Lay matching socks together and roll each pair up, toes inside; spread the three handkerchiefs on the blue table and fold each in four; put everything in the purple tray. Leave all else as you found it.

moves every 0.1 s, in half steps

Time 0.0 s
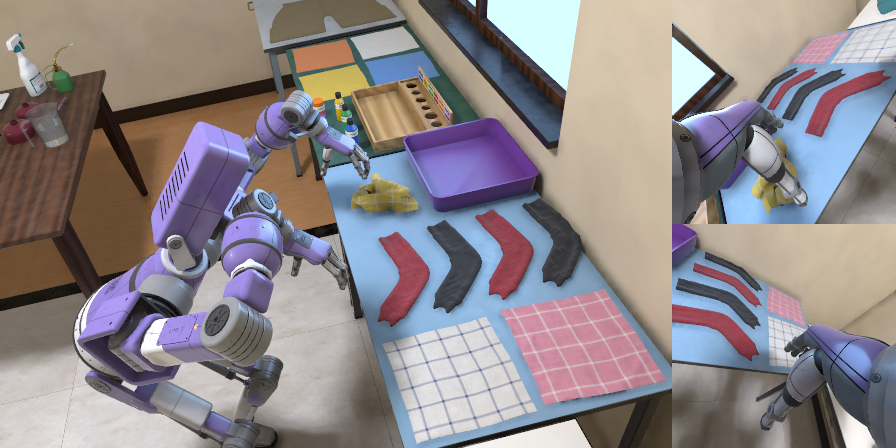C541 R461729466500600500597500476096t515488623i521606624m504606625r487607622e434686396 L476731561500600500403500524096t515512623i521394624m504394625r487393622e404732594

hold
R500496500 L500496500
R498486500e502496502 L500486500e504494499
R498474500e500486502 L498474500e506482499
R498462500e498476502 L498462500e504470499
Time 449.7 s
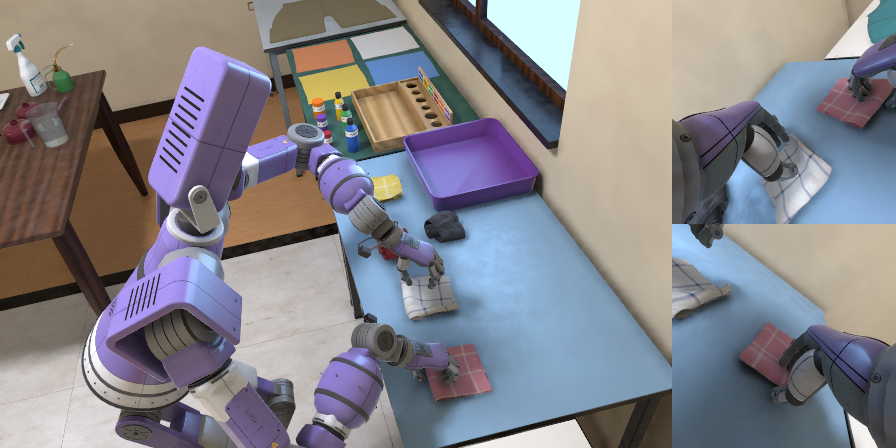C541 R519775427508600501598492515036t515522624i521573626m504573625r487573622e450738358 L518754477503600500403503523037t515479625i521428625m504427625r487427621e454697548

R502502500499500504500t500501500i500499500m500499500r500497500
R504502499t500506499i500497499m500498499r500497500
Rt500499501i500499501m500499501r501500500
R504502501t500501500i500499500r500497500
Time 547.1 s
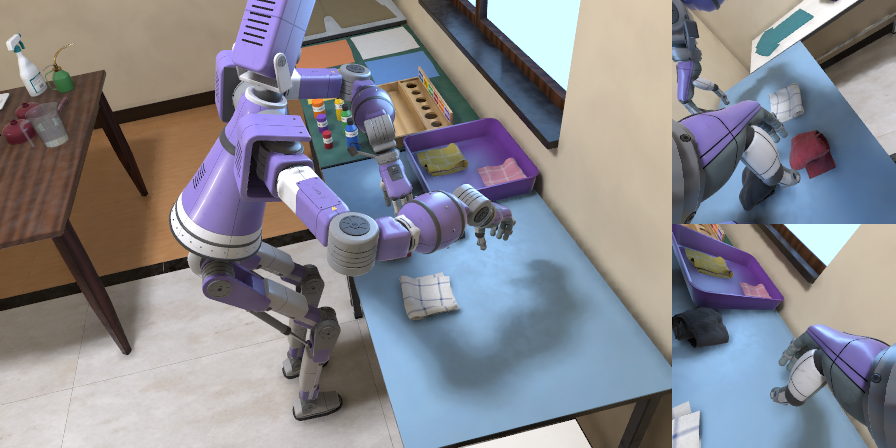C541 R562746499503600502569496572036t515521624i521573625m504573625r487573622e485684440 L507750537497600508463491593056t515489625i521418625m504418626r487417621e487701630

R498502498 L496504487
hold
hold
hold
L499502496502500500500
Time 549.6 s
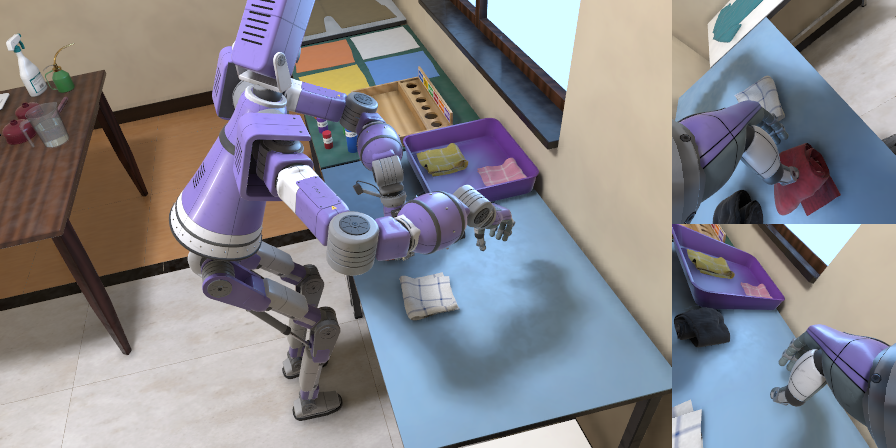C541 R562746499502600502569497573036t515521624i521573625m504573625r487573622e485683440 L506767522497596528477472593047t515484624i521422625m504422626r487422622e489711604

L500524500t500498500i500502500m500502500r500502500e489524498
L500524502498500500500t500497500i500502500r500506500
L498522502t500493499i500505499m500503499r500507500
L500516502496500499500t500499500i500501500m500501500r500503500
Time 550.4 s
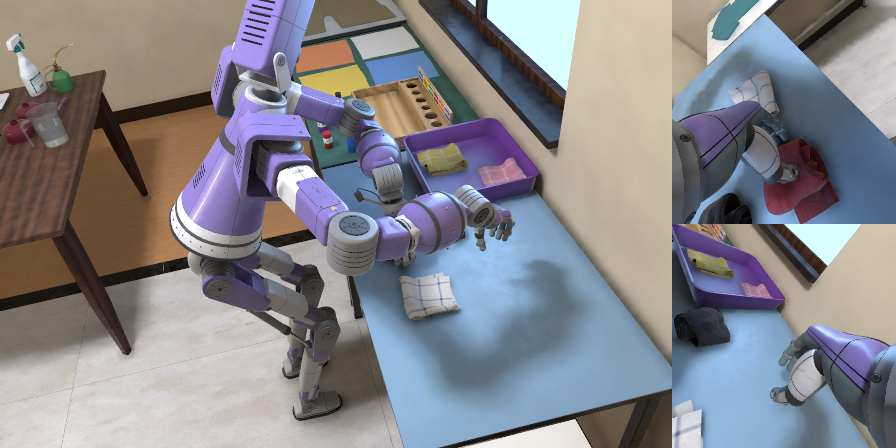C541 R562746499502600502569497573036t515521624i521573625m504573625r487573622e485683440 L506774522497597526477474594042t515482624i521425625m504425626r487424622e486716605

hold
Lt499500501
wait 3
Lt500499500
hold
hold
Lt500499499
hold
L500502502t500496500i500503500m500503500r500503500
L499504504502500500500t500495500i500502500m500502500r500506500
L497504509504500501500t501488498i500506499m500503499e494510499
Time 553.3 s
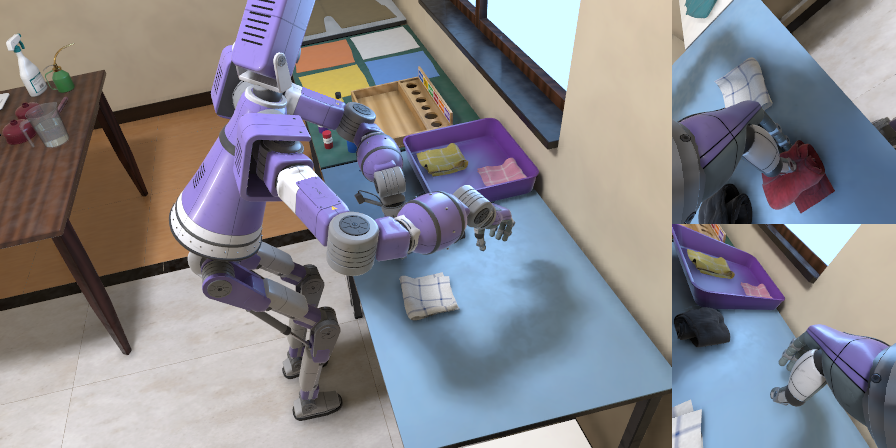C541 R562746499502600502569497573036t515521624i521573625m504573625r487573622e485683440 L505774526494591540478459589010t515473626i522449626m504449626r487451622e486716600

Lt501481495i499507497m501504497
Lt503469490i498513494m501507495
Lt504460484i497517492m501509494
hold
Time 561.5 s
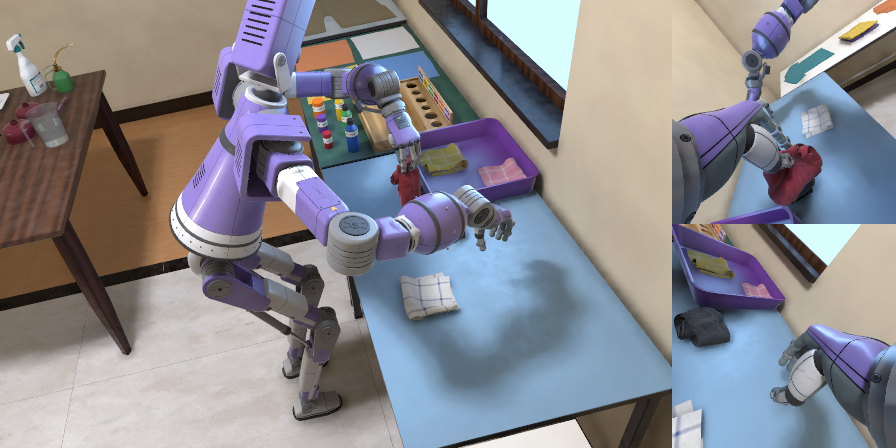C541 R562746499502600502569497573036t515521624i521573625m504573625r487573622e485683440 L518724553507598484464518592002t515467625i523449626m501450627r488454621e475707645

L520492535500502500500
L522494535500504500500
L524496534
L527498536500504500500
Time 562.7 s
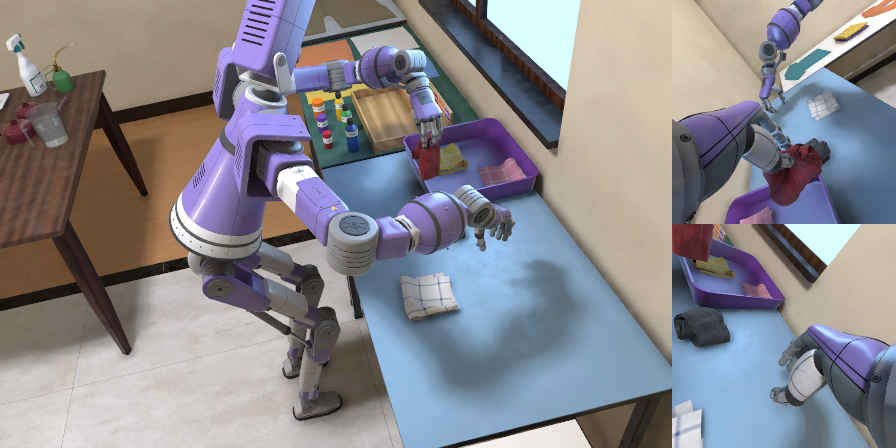C541 R562746499502600502569497573036t515521624i521573625m504573625r487573622e485683440 L535722576505598483471517594002t515467625i523449626m501450627r488454621e473703650

L532500533
L532500531500504498500
L536502530
L538506530e513486492
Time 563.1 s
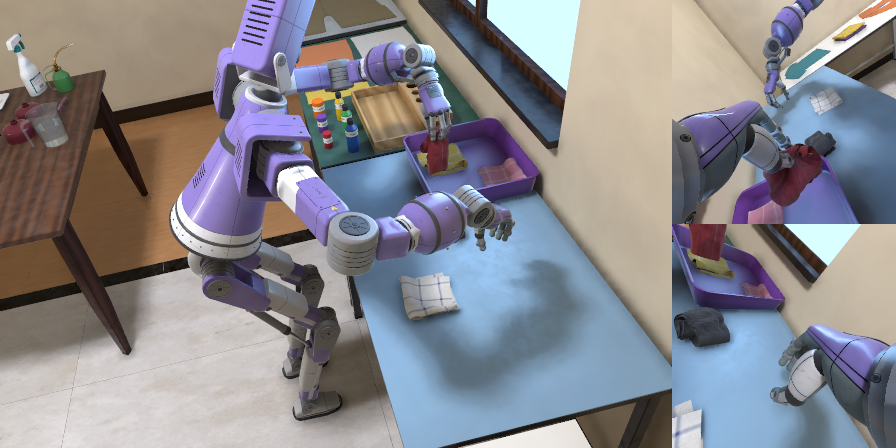C541 R562746499502600502569497573036t515521624i521573625m504573625r487573622e485683440 L541722582505598483474518595002t515467625i523449626m501450627r488454621e475702649

L542512531500502500500
L542518531
L539522528500504500500
L532522523
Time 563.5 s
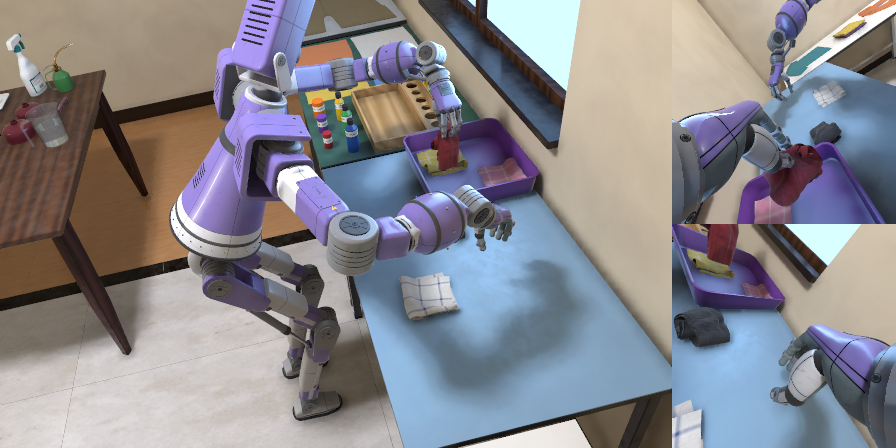C541 R562746499502600502569497573036t515521624i521573625m504573625r487573622e485683440 L550725589505598482475518595002t515467625i523449626m501450627r488454621e478700645

L521524517
L512528510502500500500
L505534505
L502540502
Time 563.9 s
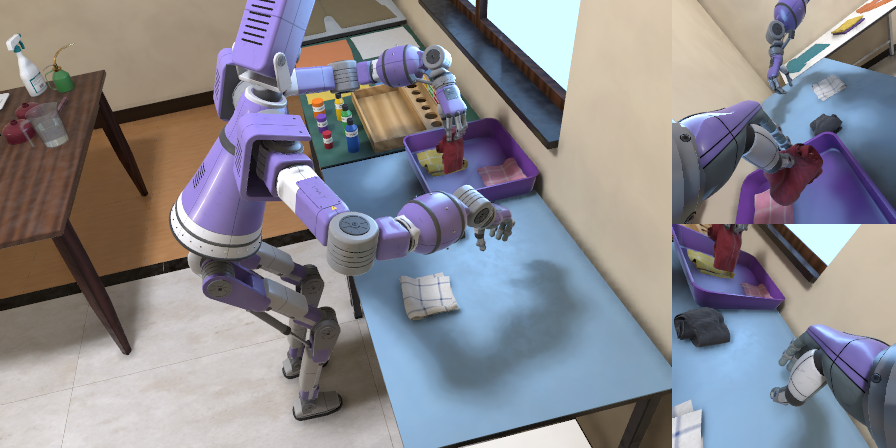C541 R562746499502600502569497573036t515521624i521573625m504573625r487573622e485683440 L553731591505598483476517596002t515467625i523449626m501450627r488454621e479702643

L500544500
L498544500
L498536502
L500524502
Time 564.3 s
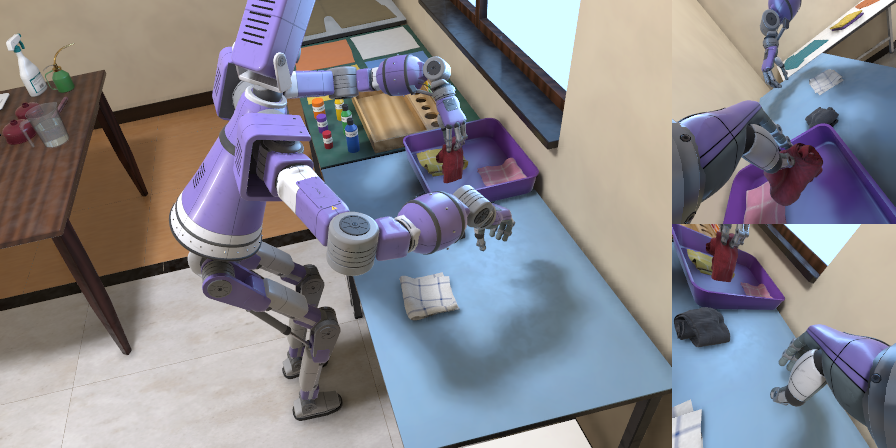C541 R562746499502600502569497573036t515521624i521573625m504573625r487573622e485683440 L553740591505598483476517596002t515467625i523449626m501450627r488454621e478706642

L500512500
hold
hold
hold
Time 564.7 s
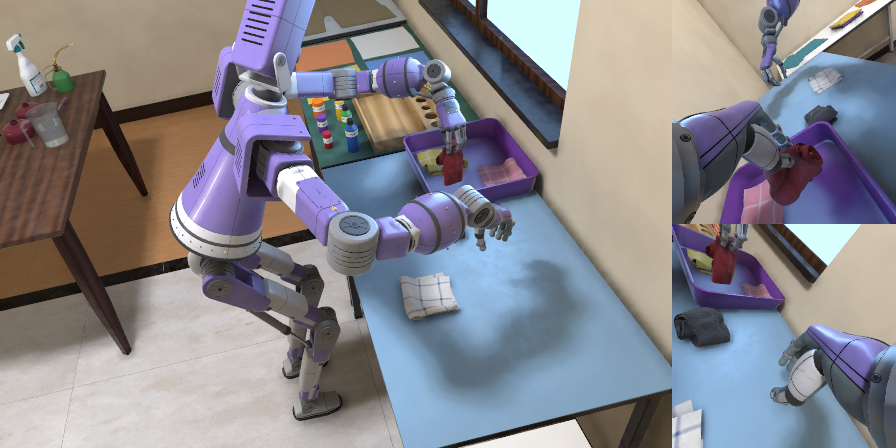C541 R562746499502600502569497573036t515521624i521573625m504573625r487573622e485683440 L553741591505598483476517596002t515467625i523449626m501450627r488454621e478706642

hold
hold
hold
L500500500498502500500
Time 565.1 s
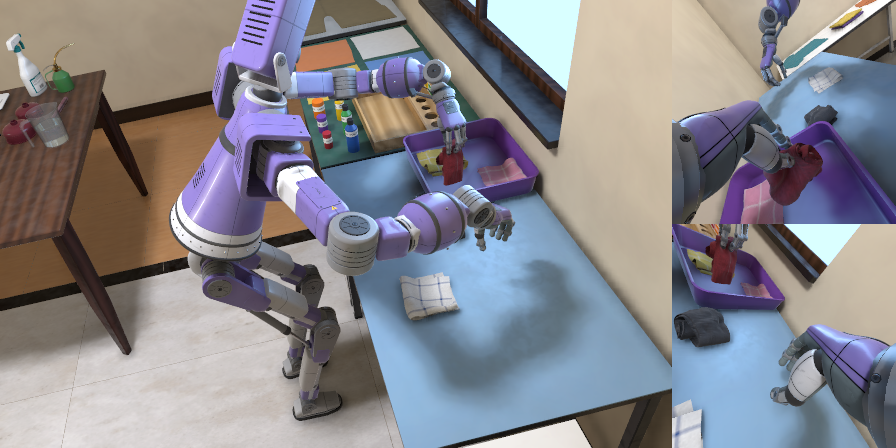C541 R562746499502600502569497573036t515521624i521573625m504573625r487573622e485683440 L553741591505598483476517596002t515467625i523449626m501450627r488454621e478706642

hold
L500500500500500500500
hold
hold
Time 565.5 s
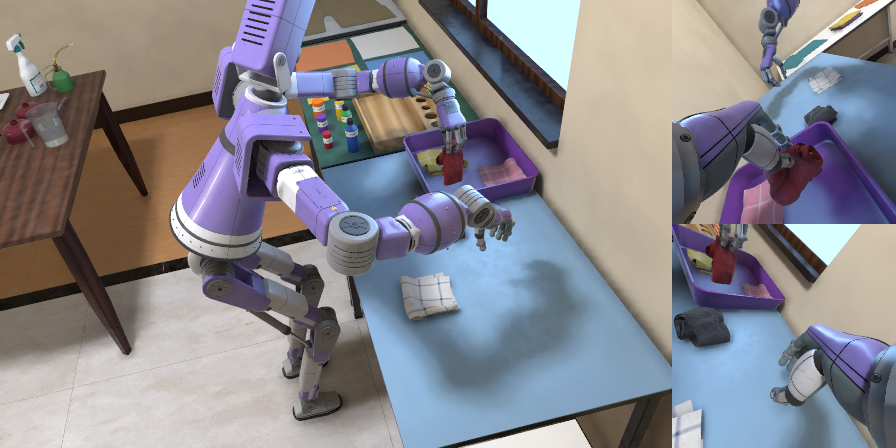C541 R562746499502600502569497573036t515521624i521573625m504573625r487573622e485683440 L553741591504598483476518596002t515467625i523449626m501450627r488454621e478706642

hold
hold
L500502500
L500508500
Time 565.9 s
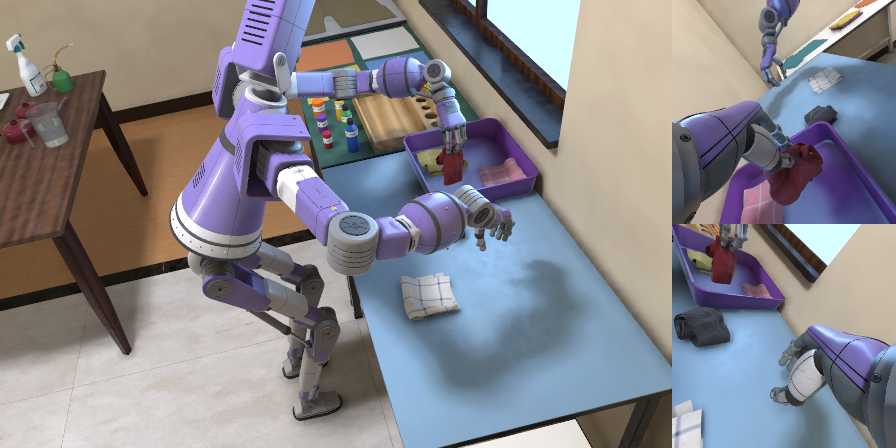C541 R562746499502600502569497573036t515521624i521573625m504573625r487573622e485683440 L553742591505598483476518596002t515467625i523449626m501450627r488454621e478707642

L498516500502500500500
L498524500
L498526500502502502500
L498526500502502502500
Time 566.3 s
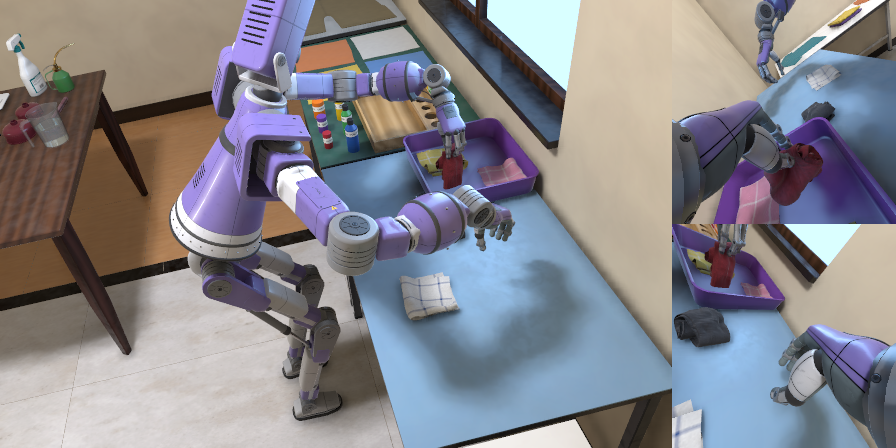C541 R562746499502600502569497573036t515521624i521573625m504573625r487573622e485683440 L552746592504599484477516596002t515467625i523449626m501450627r488454621e478708641

L500522498504500501500
L499522496504500501500
L502520489504500501500
L503518485
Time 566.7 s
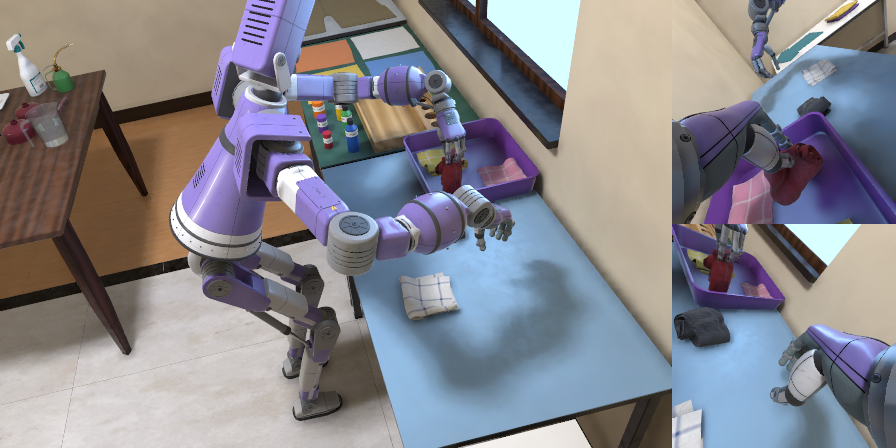C541 R562746499502600502569497573036t515521624i521573625m504573625r487573622e485683440 L552750591503599487477513596002t515467625i523449626m501450627r488454621e478709639

L504516479504500501500e506498489
L504516477e510496488
L504514477
L504516479
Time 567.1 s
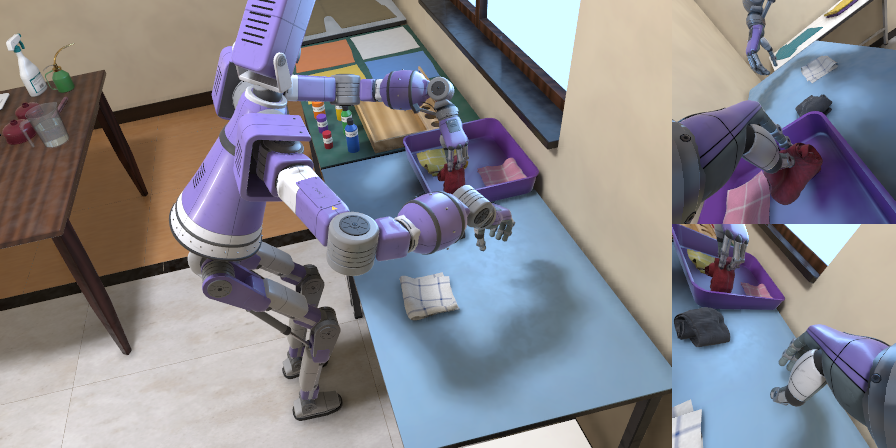C541 R562746499502600502569497573036t515521624i521573625m504573625r487573622e485683440 L553754586502599489477511597002t515467625i523449626m501450627r488454621e480709637

L504516479
L504516479
L504516479
L503516481
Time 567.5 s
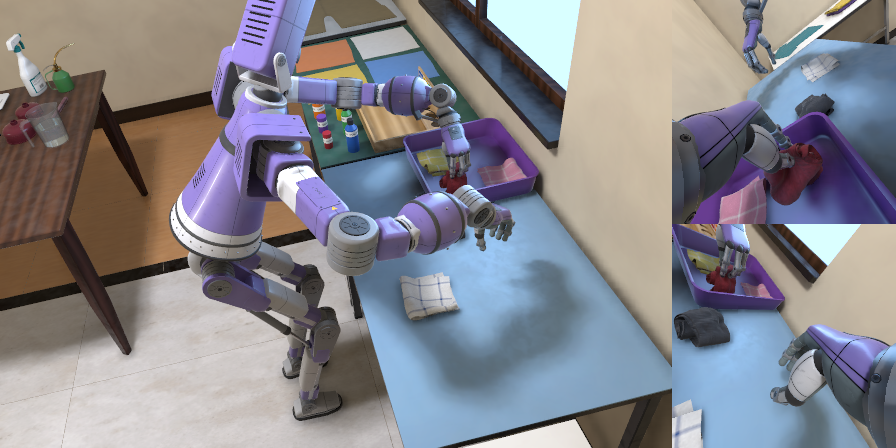C541 R562746499502600502569497573036t515521624i521573625m504573625r487573622e485683440 L554757582502599489477511597002t515467625i523449626m501450627r488454621e481711633

L503518481
L503518483498500498500
L503518483496500499500
L503516483496500499500
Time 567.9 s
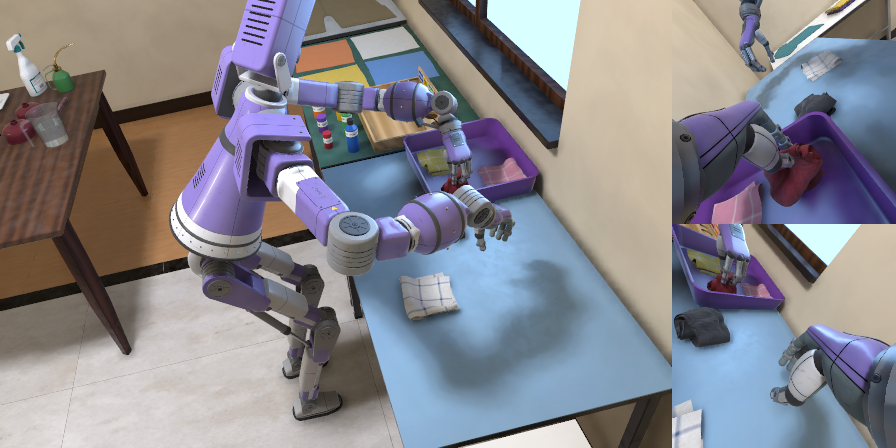C541 R562746499502600502569497573036t515521624i521573625m504573625r487573622e485683440 L555761578503599488477513596002t515467625i523449626m501450627r488454621e482712630

L502512487
L503508493498500498500
L502504498
hold
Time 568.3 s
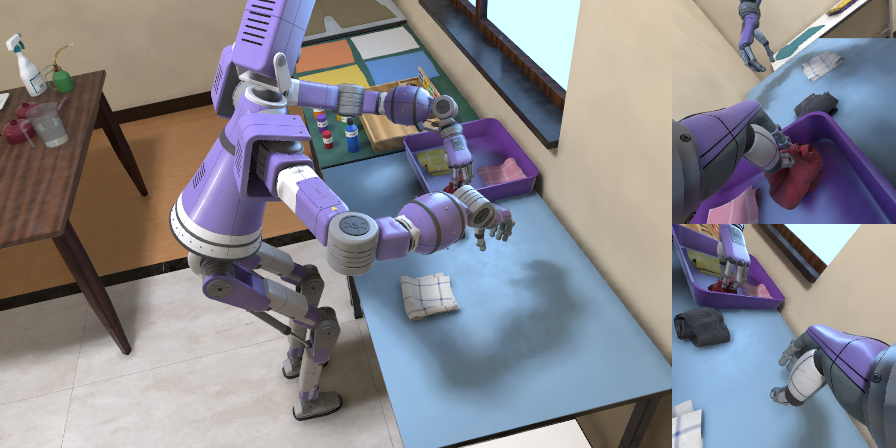C541 R562746499502600502569497573036t515521624i521573625m504573625r487573622e485683440 L555763577504599486477514596002t515467625i523449626m501450627r488454621e482713629

hold
hold
L498502502498500500500
L499504504494500499500
L497508509487500498500
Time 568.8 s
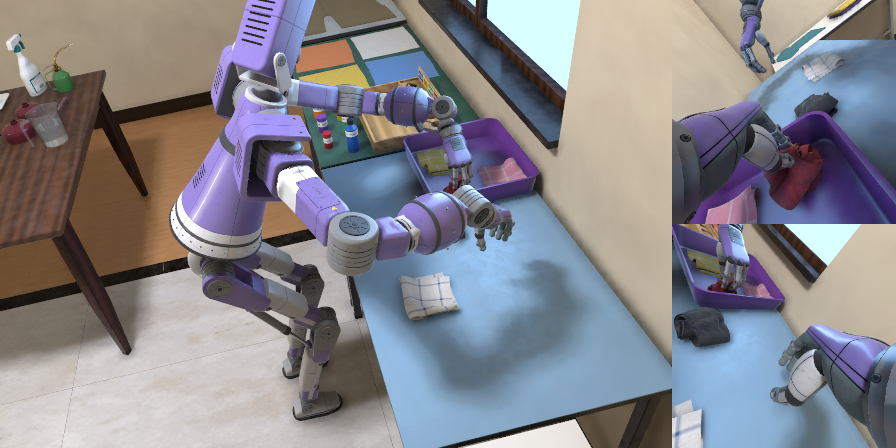C541 R562746499502600502569497573036t515521624i521573625m504573625r487573622e485683440 L555763577504599483477517596002t515467625i523449626m501450627r488454621e481714629

L496510513483500497500
L497512515481498495500
L497512517481498495500
L497512517483500495500
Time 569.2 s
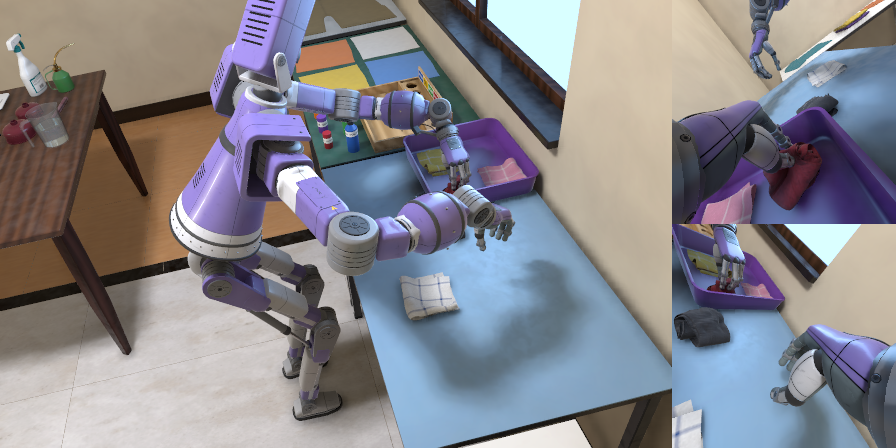C541 R562746499502600502569497573036t515521624i521573625m504573625r487573622e485683440 L555765580507595471477530592002t515466625i523449626m501450627r488454621e478718631

L497512517483500495500
L497512517483500497500
L497512517483500497500
L496512513485500497500
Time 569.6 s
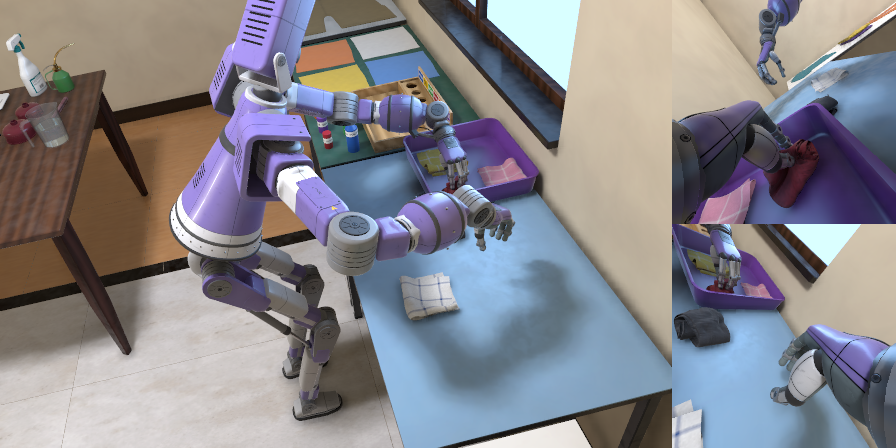C541 R562746499502600502569497573036t515521624i521573625m504573625r487573622e485683440 L554767583510591460478542588002t515466625i523448626m501450627r488454621e476721630

L496514511487500496500
L497510509491500497500
L499508506
L500506502498500500500
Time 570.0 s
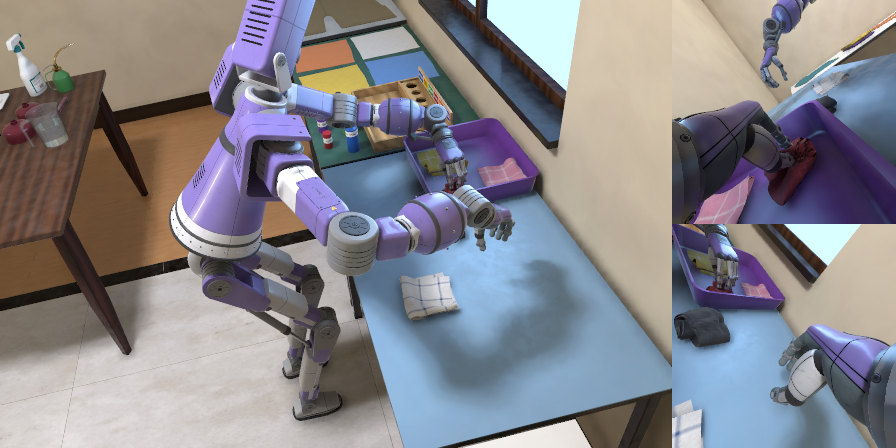C541 R562746499502600502569497573036t515521624i521573625m504573625r487573622e485683440 L553769584511588455479547586002t515466625i523448626m501450627r488454621e475722630

hold
hold
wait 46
L501502504509500503500
L499502504519500505500t502476492i497514494m503508495r499498500
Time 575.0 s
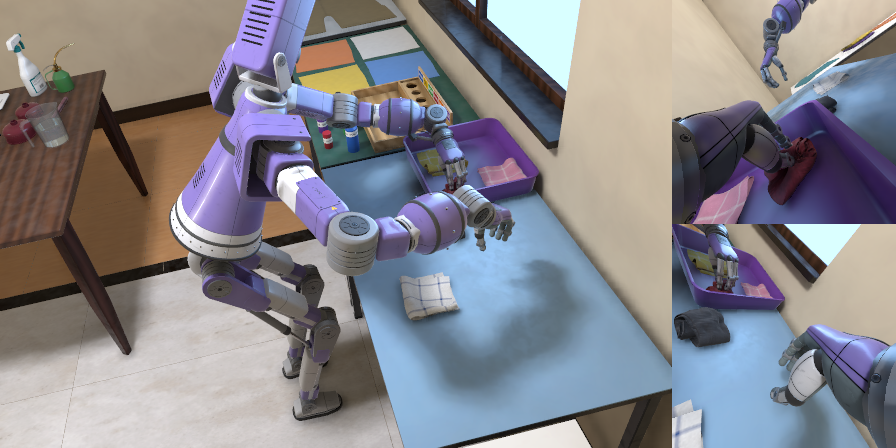C541 R562746499502600502569497573036t515521624i521573625m504573625r487573622e485683440 L554769584511589456479545586002t515466625i523448626m501450627r488454621e476722629

L499502506523500506500t501489496i498502498m502499498r499493501
L499502506523500504500t500493499i498497500m502498498
L501500506523500504500t500500499i498493499m502492499r501493500
L501500504523500506500t500497499i498498498m502497498r501495500
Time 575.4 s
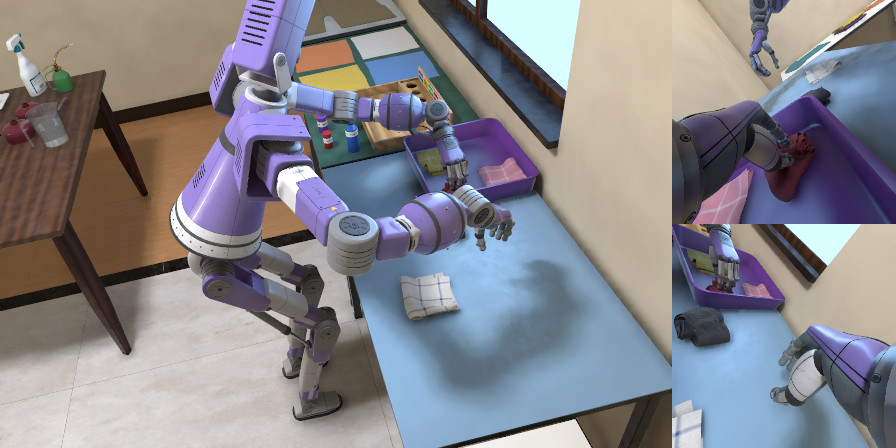C541 R562746499502600502569497573036t515521624i521573625m504573625r487573622e485683440 L553770586507595471477530593007t515465625i522442627m503443627r487447622e476720632

L500498502523500506500t500503499i499494498m502493498r500492499e512476508
L500494500523500506500t500500499i499498498m501497498r500495500
L500492500525500506500t500507499i499492498m501492498r500492500
L500492498525500506500t500505500i500495499m500495499
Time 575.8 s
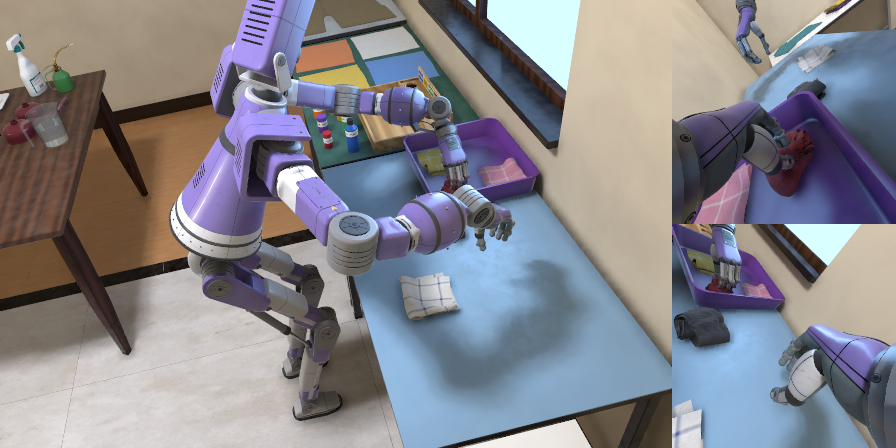C541 R562746499502600502569497573036t515521624i521573625m504573625r487573622e485683440 L553769587503599486476515596014t515467624i520438624m505437624r488440621e479715633

L500492498525500506500t500509501i500489500m500489500r500491500
L500490500523500506500i500491500m499494501
L500484500517500505500t500506500i500494501m499496501r500493500
L500478500t500504499i501499501m499499501r500495500
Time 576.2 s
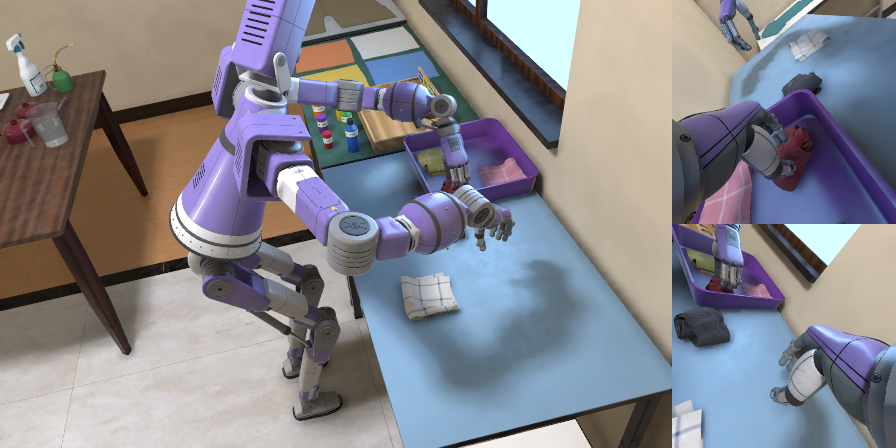C541 R562746499502600502569497573036t515521624i521573625m504573625r487573622e485683440 L553766587499600504476496597034t515476625i520426624m504428624r488430621e482711632

L498474502504502501500t500504500m500499501r500496500
L498472502t500504500i501499501m500498501r500496500
L500472500502500500500m500498500
L500472500502500502500t500503500i500498500m500497500r500497500
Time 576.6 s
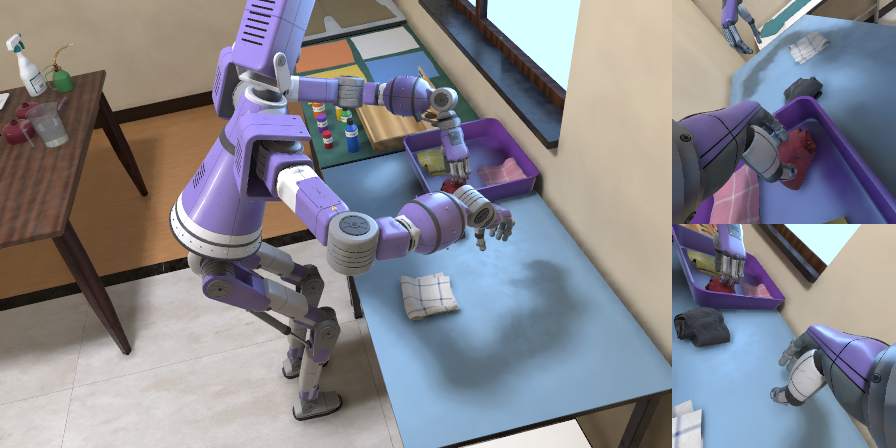C541 R562746499502600502569497573036t515521624i521573625m504573625r487573622e485683440 L553761588499600506476494597040t515480624i521425625m504426625r488425622e482708633

L499466496502500502500t500503500i500498500r500498500
L499460492i500498500m500498500r500498500
L494458491t500503500i500497500m500498500r500498500
L494460491m500498500r500498500
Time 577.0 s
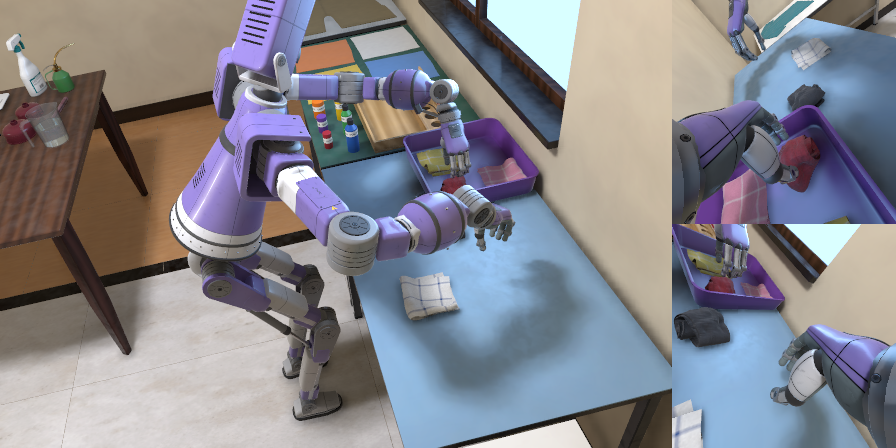C541 R562746499502600502569497573036t515521624i521573625m504573625r487573622e485683440 L552753586498600507476492597045t515483624i521423625m504423625r488423621e483705634

L497474494
hold
hold
hold
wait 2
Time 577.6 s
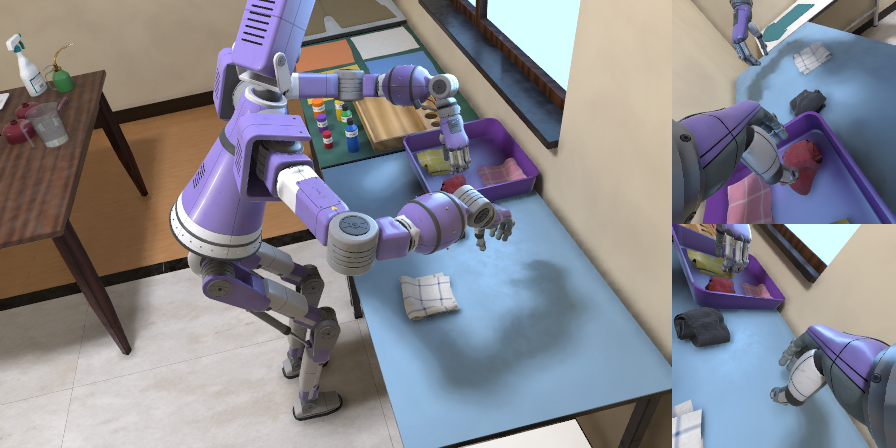C541 R562746499502600502569497573036t515521624i521573625m504573625r487573622e485683440 L552750586498600507476493597048t515484624i521422625m504422625r488421621e483704635

L499500494
L495500485
L491498471502498500500
L489498461e503496495
